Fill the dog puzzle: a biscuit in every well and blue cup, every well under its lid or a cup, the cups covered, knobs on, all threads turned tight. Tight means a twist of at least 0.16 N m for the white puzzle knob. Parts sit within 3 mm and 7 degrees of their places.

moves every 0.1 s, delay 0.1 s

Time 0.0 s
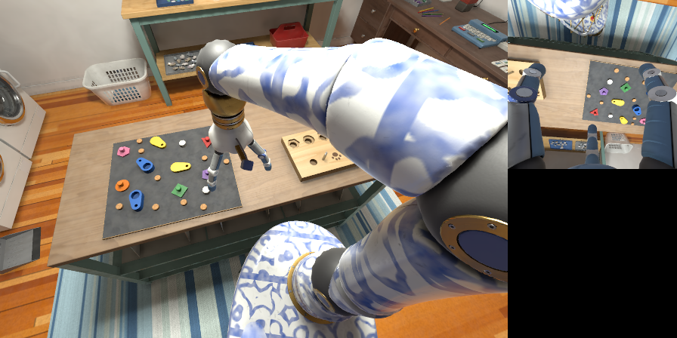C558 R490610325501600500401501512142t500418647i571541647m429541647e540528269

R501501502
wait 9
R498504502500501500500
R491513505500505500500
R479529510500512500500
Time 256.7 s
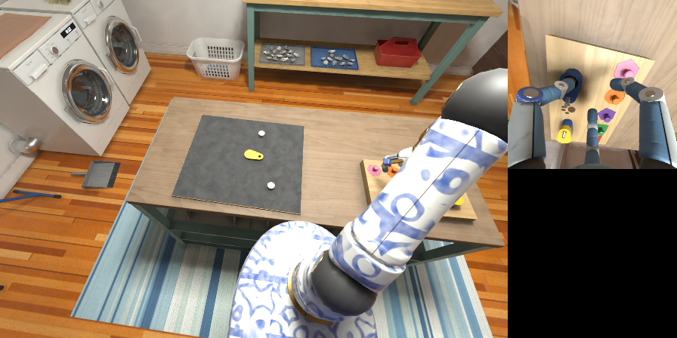C559 R623666344504600500538498593060t500462646i533519646m468519647e576549303

R448506516500492501500
R448506516500492501500
R448507516499493501500
R449507517500493501500
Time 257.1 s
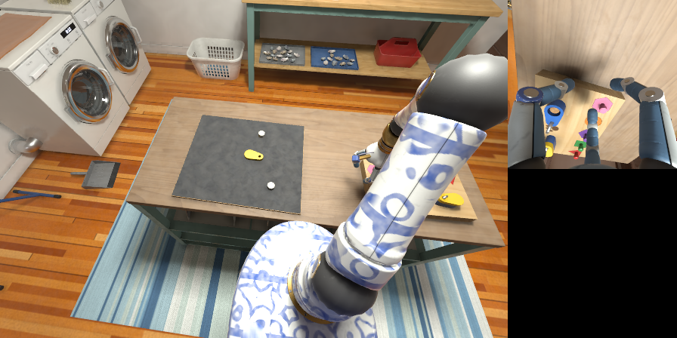C559 R600669350503600500527499596060t500462646i533519646m468519647e566547306

R449507516500493501500
R449506516500493501500
R448507516500493501500
R448507516500492501500
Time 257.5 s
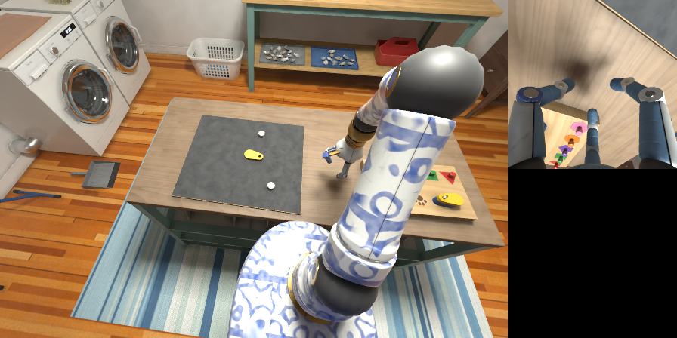C559 R578671358502600500517500599060t500462646i533519646m468519647e556547309

R448507516500492500500
R449507516500493500500
R448507516500493501500
R449507516500493501500
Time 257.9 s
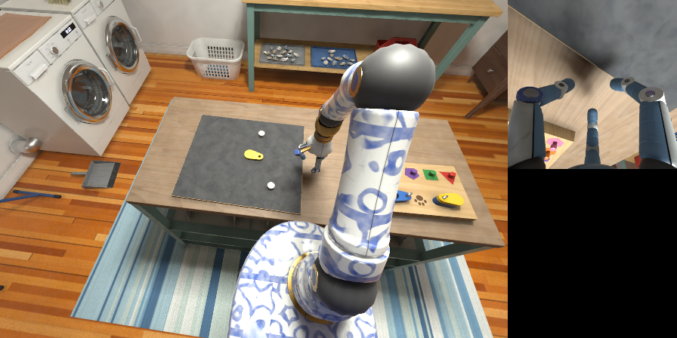C559 R552674366502600500504500600060t500462646i533519646m468519647e543550315

R449507516500492501500
R448507517500492501500
R449507516500493501500
R449508516500493501500
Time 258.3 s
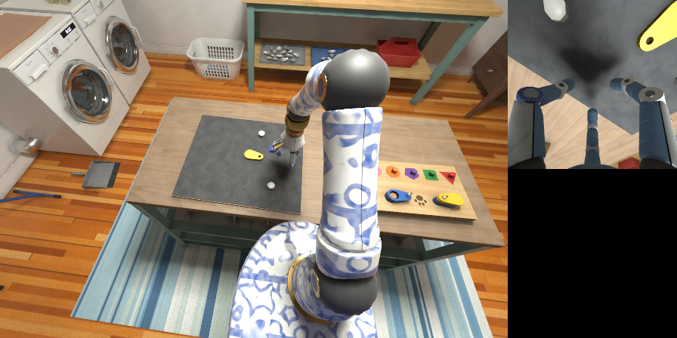C559 R533676372501600499494501600060t500462646i533519646m468519647e535553318

R449508516501493501500
R450507516501493501500
R451507516501493501500
R459506513500494501500
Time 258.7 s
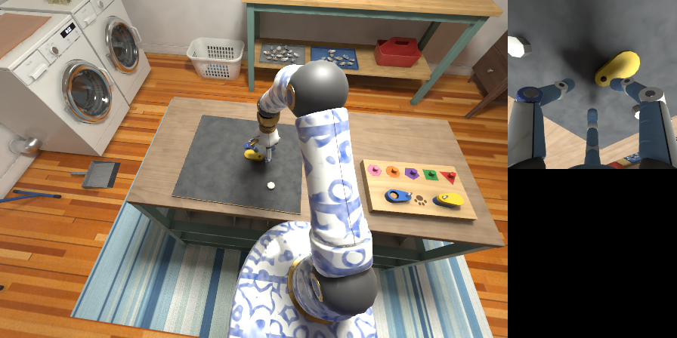C559 R508680380501600500482501598060t500462646i533519646m468519647e522563324

R470505510500495501500
R484503506
R495502501501499500500
R500501500
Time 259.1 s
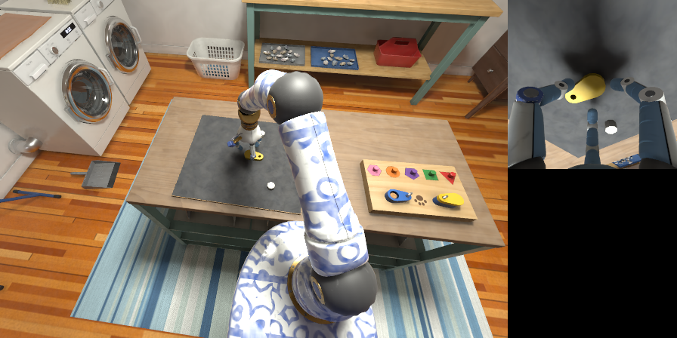C559 R497681383500600499476501597060t500462646i533519646m468519647e518567325

hold
hold
R501506500
R502511501
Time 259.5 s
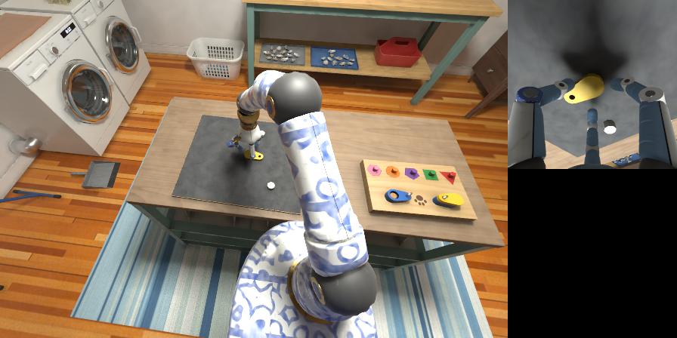C559 R497681383500600500476500597060t500462646i533519646m468519647e518567325

R501514501
R500514500
R500511500
R501508500
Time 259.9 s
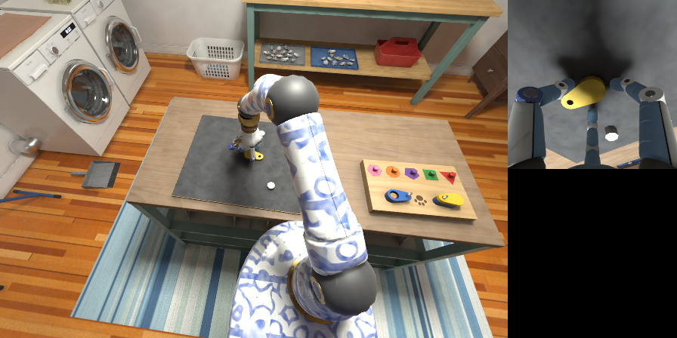C559 R497686384500600500476500597060t500462646i533519646m468519647e518570327

hold
R500502499
hold
hold
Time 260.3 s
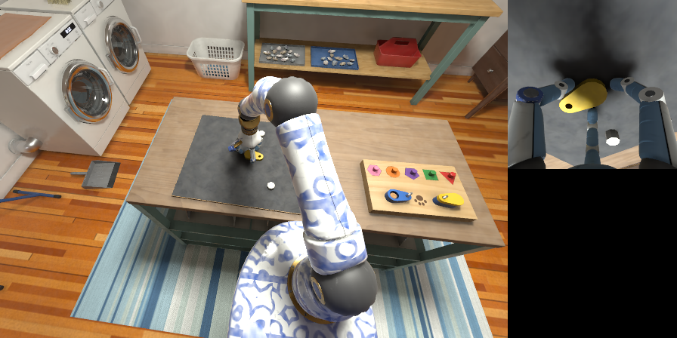C559 R497688384500600500476500597060t500462646i533519646m467519647e517571328

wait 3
R501501500
hold
Rm499500500
hold
hold
Rt500504500i496498500m504498500
hold
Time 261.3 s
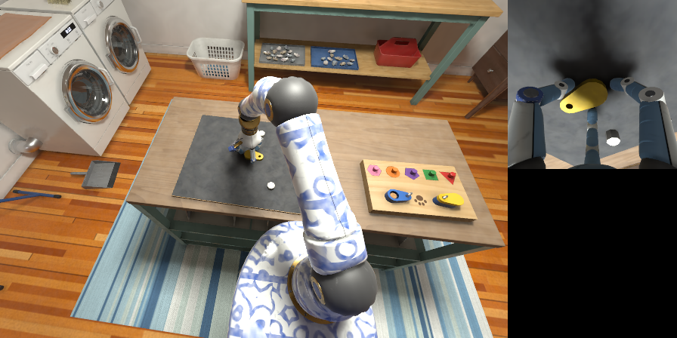C559 R497688384500600500476500597061t500462646i533519646m467519646e518571328

Rt500504500i496498500m504498500
Rt500504500i496498500m504498500
Ri496498500m504498500
Rt500504500i496498500m504498500
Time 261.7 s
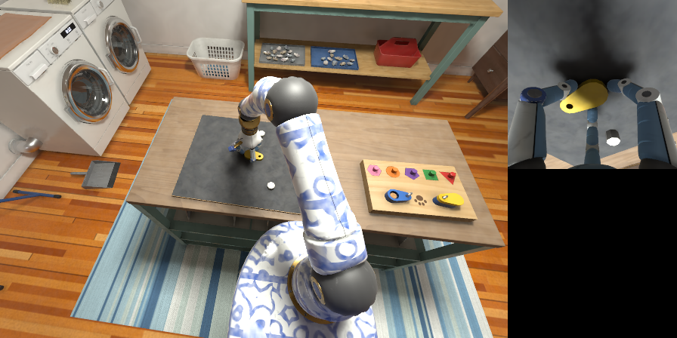C559 R497688384500600500476500597049t500467646i528517646m472516647e518571328

Rt500500501i499499500m501499500
Rt500509497i488493495m513493495
Rt500518493i477486489m524486489
Rt500524489i470483483m530482483
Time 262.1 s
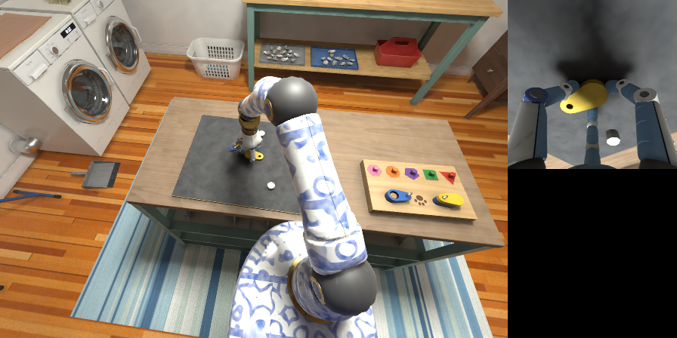C559 R497688384500600500476500597045t500469646i526515646m474516646e518571327

R500495500i471484484
R501486500i472485485
R507475497
R516467493
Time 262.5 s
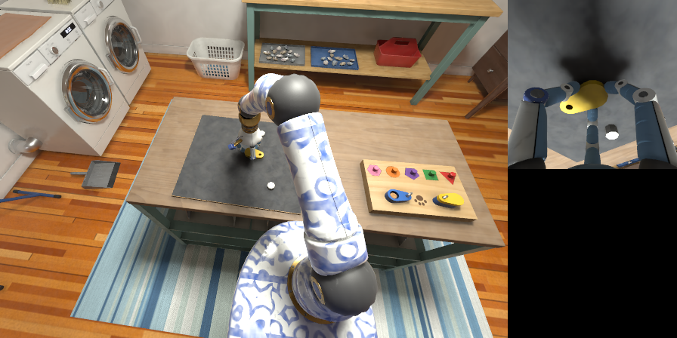C559 R499682383500600500476500597043t500470645i525514645m474515646e519566325

R528468489500499500500
R540476484500498500500
R547484482499498500500
R550489481499498500500
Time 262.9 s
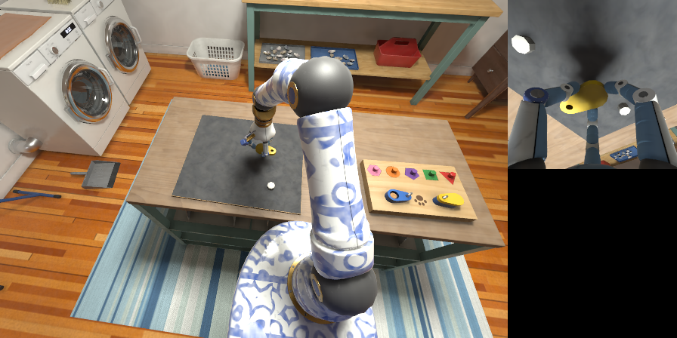C559 R514670377500600501474499597043t500470645i525514645m474515646e529554318

R550493480499498499500
R550495480499498499500
R550496480499498500500
R550497481500498500500
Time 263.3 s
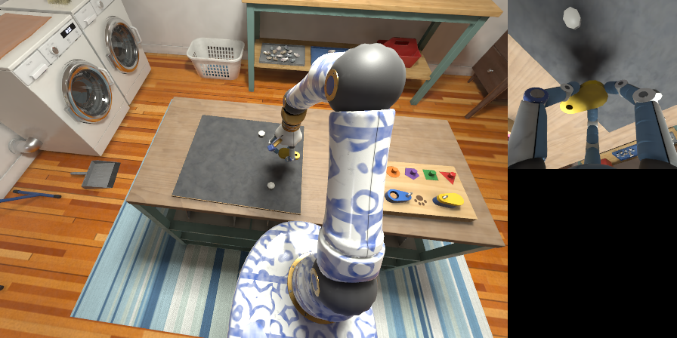C559 R536667368499600500471500596043t500470645i525514645m474515646e541547311

R550498480500498499500
R551498480499498499500
R551498481499498499500
R550499481500498500500
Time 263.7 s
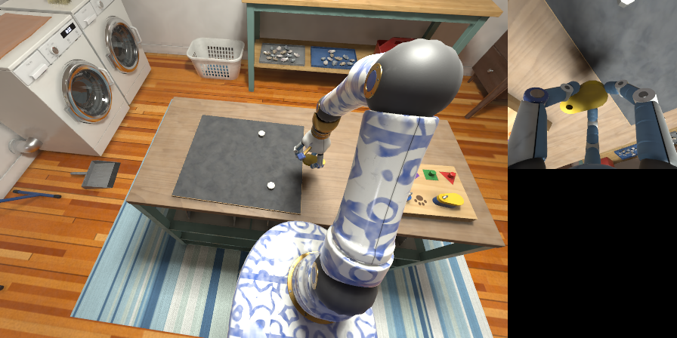C559 R558666360500600500468500595043t500470645i525514645m474515646e551543306

R550499480500497500500
R551499479
R551500480499498499500m529481483
R551500480499498499500
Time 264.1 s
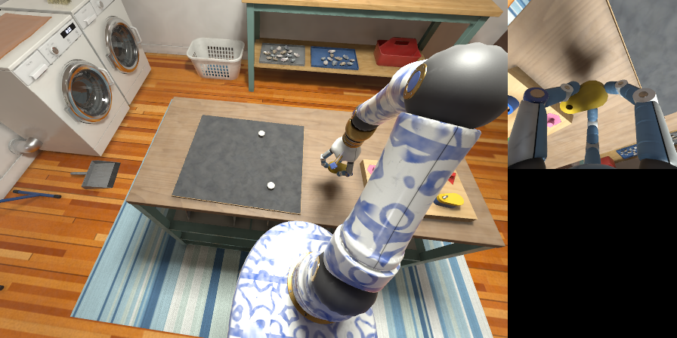C559 R580665351499600500465500593043t500470645i525514645m474515646e561542301

R550500480500498499500
R550500480500498499500
R550500480500498499500
R550501480500498499500
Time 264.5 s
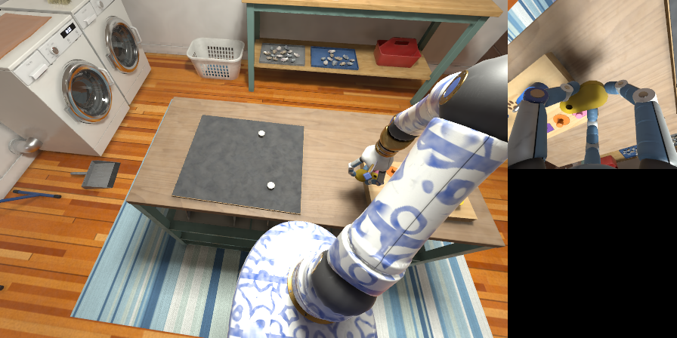C559 R602665342500600500461500592043t500470645i525514645m474515646e571543296

R550501480500498500500
R550501480500498500500e519506494
R544502482499498499500e516507496
R534504486
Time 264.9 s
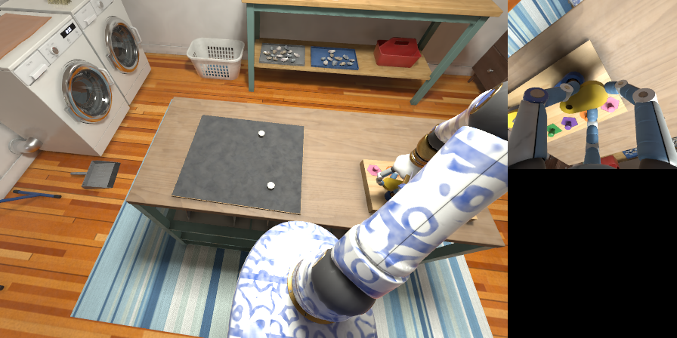C559 R621665334499600500459499591043t500470645i524514645m474515646e578545294

R521505491500499499500
R509503496
hold
hold
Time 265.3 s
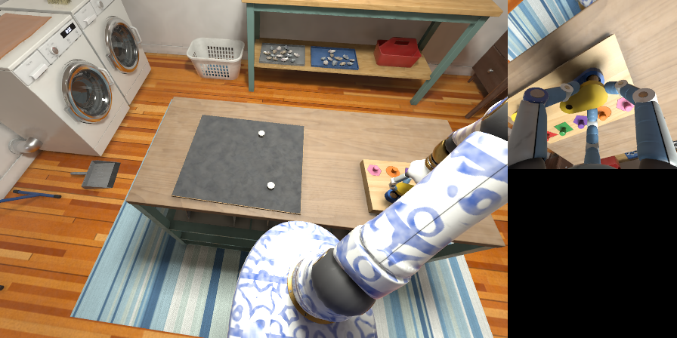C559 R628666331500600500458500591043t500470645i524514645m474515646e583548293

hold
R499504500500498500500
R499507500500497500500
R499509499500498500500
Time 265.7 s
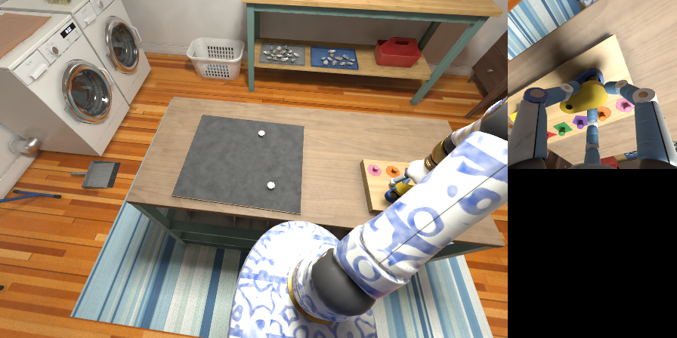C559 R628667331500600500456500590043t500470645i524515645m474515646e584548293

R500510499
R500511500
R500511500
R500510500
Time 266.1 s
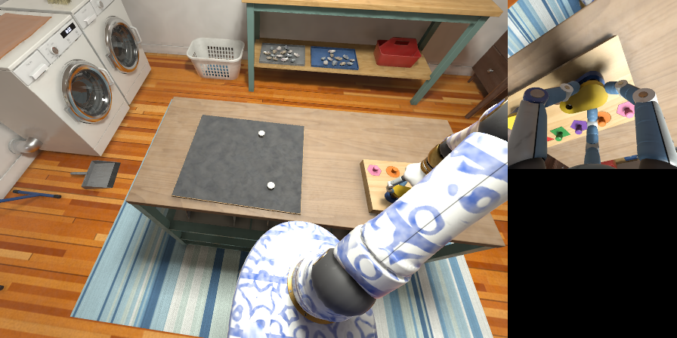C559 R628671331500600500455500589043t500470645i524515645m474515646e586550295

R500508500
Ri473486486m529481483
R500502500
hold
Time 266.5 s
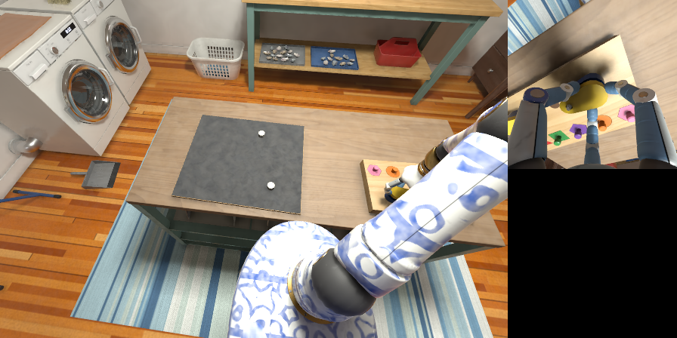C559 R628673331500600500455500589043t500470645i524515645m474515646e586551295

hold
R500504500500499500500
R500507500
R500508500
R500506500
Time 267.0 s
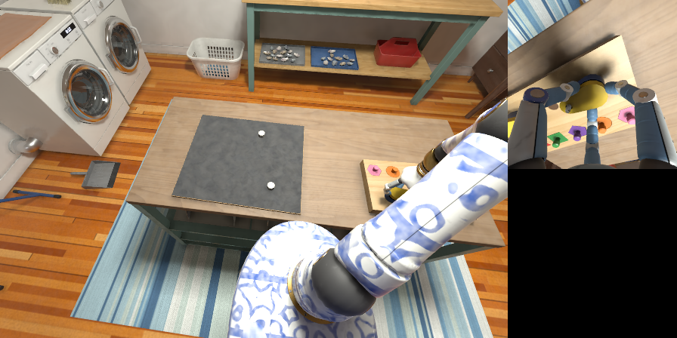C559 R628675331500600500454500589043t500470645i524515645m474515646e587552296

hold
R500502500
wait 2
Rt500517493i480488490m523485488
Rt500506498i493496498m508494497
Rt500499500i500501500m499500500
Rt500499500i501501500m499501500
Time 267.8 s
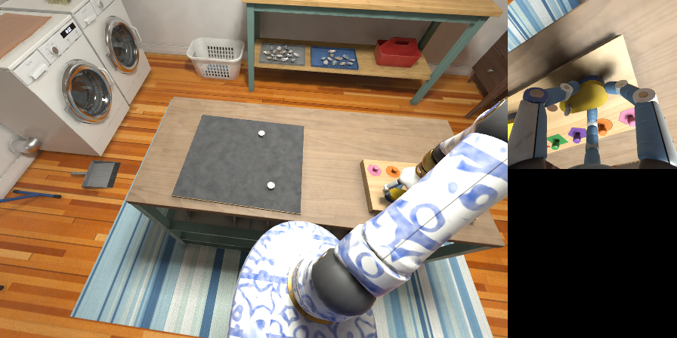C559 R628676331500600500454500589046t500469646i525515646m472515646e588552296

Rt500499500i501501500m499501500
Rt500499500i501501500m499501500
R500499500t500499500i501501500
R497492500
R491485501500499500500
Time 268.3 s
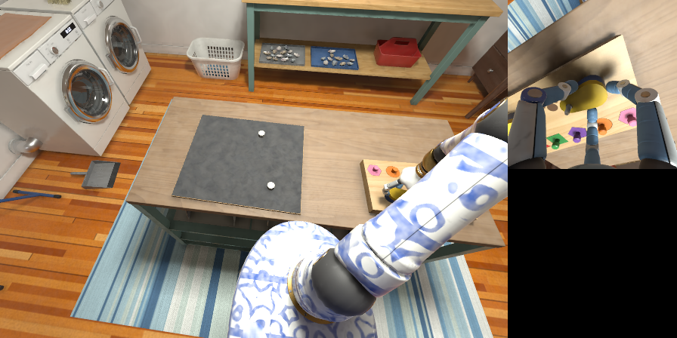C559 R628675331500600500454500589050t500467646i527517646m470517646e587552296

R476486503500498500500i502501500
R460491505500497500500t500499500i503501500m499501500
R451497506500496500500
R448501506500496501500t500498501
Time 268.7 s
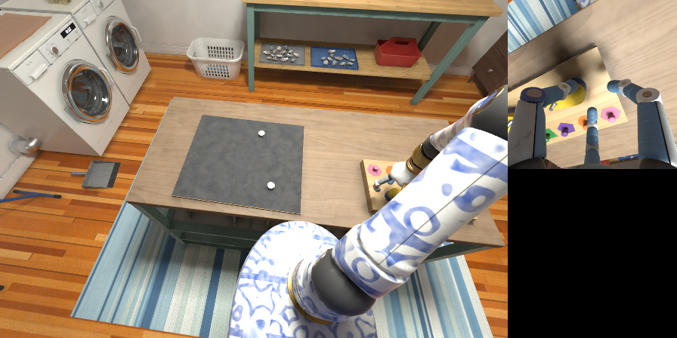C559 R613670333501600500450500587053t500466646i529518646m470517646e577545295

R447504507500497501500
R447506507499497500500
R447506507499496500500
R447506507500496501500i501500501
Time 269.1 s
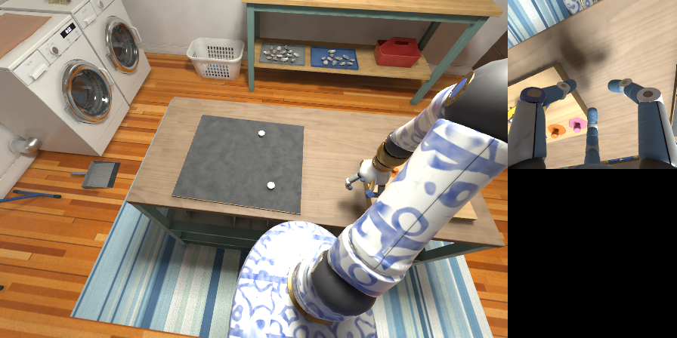C559 R592671335501600500447501585055t500464647i530518646m469518646e569542296

R447506507500496501500
R448507507500496501500
R448507507500496501500
R447507507500496501500
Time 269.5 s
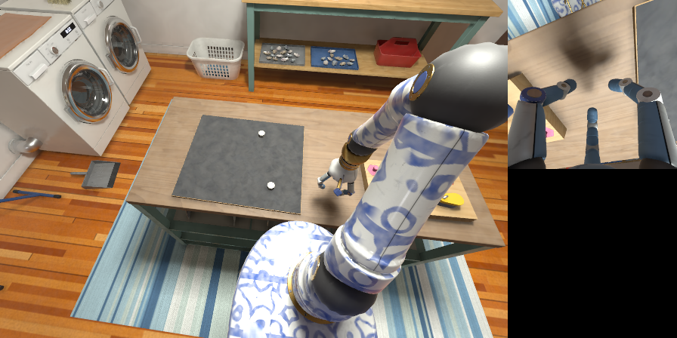C559 R569673339501600500442500581055t500464647i531518647m469518646e559541299

R447507507500497501500
R448508507500497501500
R447508506500496501500
R447507507500496501500
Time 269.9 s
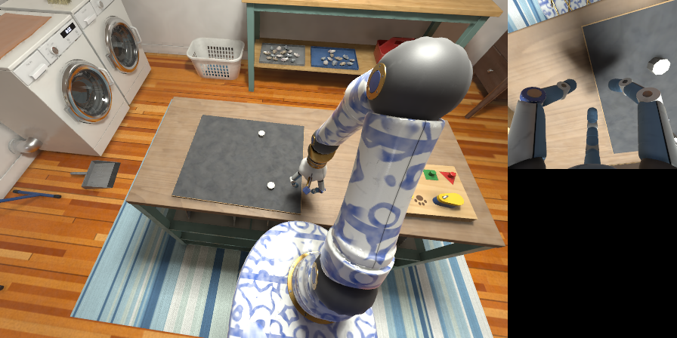C559 R543677342500600500437500578055t500464647i531518647m469518646e544542305

R448507507500496501500
R450507507500496500500
R458506506500497500500
R469505504500498501500
